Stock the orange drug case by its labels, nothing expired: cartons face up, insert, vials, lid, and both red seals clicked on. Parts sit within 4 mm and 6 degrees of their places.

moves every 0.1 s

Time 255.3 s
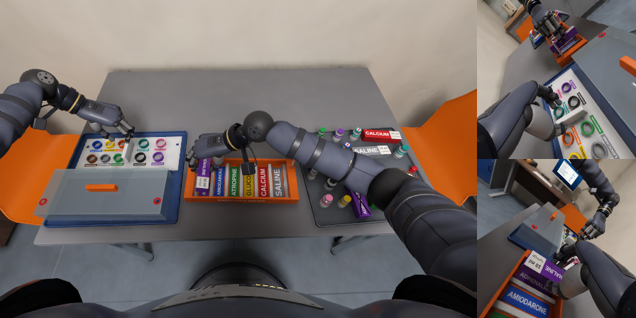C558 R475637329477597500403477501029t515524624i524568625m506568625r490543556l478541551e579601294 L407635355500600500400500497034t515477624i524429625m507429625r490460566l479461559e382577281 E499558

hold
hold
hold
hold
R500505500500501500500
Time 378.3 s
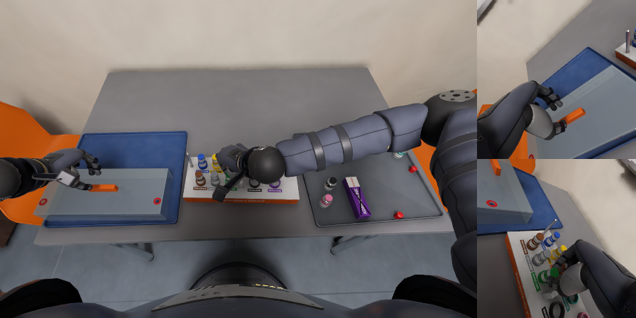C558 R494636323499600505437496578006t517531624i516560625m507545563r490543556l478542550e587566311 L404625315500600500501500400026t515474624i524433625m507433626r490460566l479461560e361537234 E499558

hold
Rt499505499i500494499
Rt500499500i500499500
Rt500498500i500501500
Rt500497500i500503500
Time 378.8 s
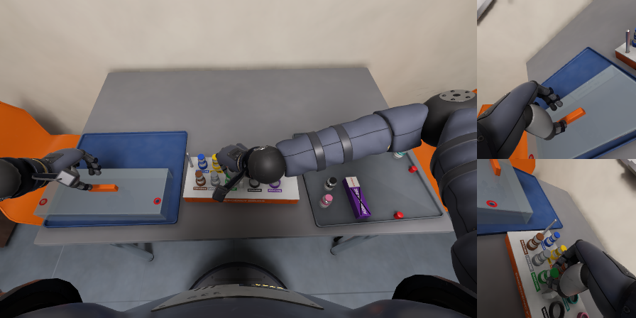C558 R494636323499600505437496578008t517530624i516561626m507545563r490543556l478542550e587566311 L404625315500600500501500400026t515474624i524433625m507433626r490460566l479461560e361537234 E499558

Rt500497500i500504500
Rt500497500
Rt500499500i500504499m500500502r500500503l500499501
Rt499500500m500499506r500498506l501498505
Rt499500500i499502500r500499504l500498504
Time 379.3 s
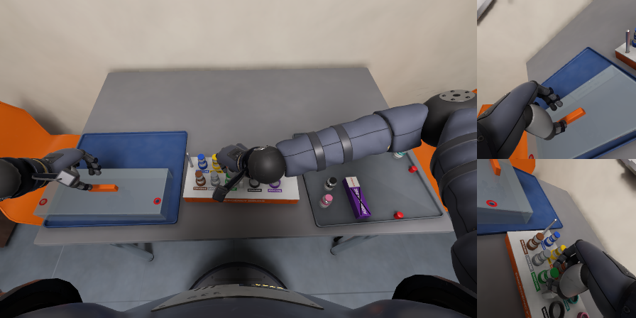C558 R494636323499600505437496578013t516527624i516567625m507544566r490542560l478540553e587566311 L404625315500600500501500400026t515474624i524433625m507433626r490460566l479461560e361537234 E499558

Rm499500506r500498505l501499506
R500494500m499500506r500499504
R500484500r500498503l501499504
R509475502r500500502l500500502e509480500
R525470505t499499500m500500502r500500502e526471493
